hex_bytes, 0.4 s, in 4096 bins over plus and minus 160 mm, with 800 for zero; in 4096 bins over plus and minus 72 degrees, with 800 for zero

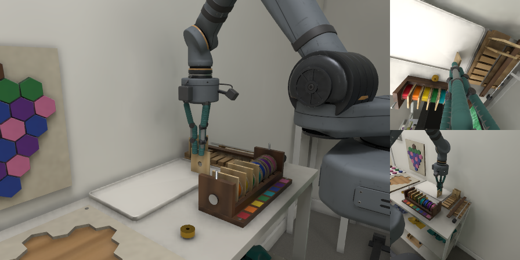R 13 231 736, 0 100 0, -37 0 93, 10. Base. Camera 308, 0 23 97, 100 0 0

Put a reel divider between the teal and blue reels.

78472E5E9800800800F42800800800
